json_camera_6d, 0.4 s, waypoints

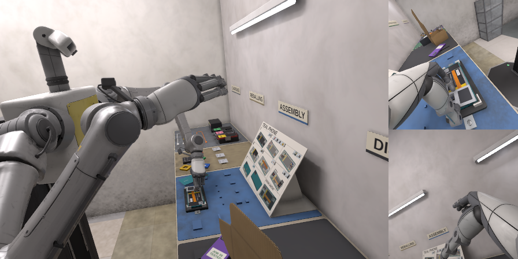R 6 -85 554, 39 -7 92, 82 -43 -38, 104, tips 9 -10 133, 25 112 135, 7 113 135, -11 113 131. L 7 293 1138, -1 97 25, -16 -25 95, 24, tips 14 -15 123, 19 -62 125, 7 -48 70, -11 -45 62. Base. Camera 628, -13 -95 -28
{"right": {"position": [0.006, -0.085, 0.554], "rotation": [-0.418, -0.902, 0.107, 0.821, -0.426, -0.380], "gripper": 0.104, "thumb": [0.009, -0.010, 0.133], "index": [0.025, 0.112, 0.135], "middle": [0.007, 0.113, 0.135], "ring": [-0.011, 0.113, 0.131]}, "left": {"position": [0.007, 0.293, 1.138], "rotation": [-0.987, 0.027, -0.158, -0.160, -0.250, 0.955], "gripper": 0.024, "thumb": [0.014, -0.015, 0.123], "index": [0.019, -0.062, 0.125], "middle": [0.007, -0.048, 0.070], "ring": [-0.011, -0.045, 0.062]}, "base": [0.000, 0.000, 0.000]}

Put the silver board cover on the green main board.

{"right": {"position": [0.005, -0.085, 0.554], "rotation": [-0.419, -0.902, 0.106, 0.821, -0.426, -0.380], "gripper": 0.104, "thumb": [0.009, -0.010, 0.133], "index": [0.025, 0.112, 0.135], "middle": [0.007, 0.113, 0.135], "ring": [-0.011, 0.113, 0.131]}, "left": {"position": [0.009, 0.298, 1.139], "rotation": [-0.978, 0.042, -0.206, -0.210, -0.235, 0.949], "gripper": 0.008, "thumb": [0.015, -0.025, 0.121], "index": [0.020, -0.054, 0.121], "middle": [0.007, -0.048, 0.070], "ring": [-0.011, -0.045, 0.061]}, "base": [0.000, 0.000, 0.000]}
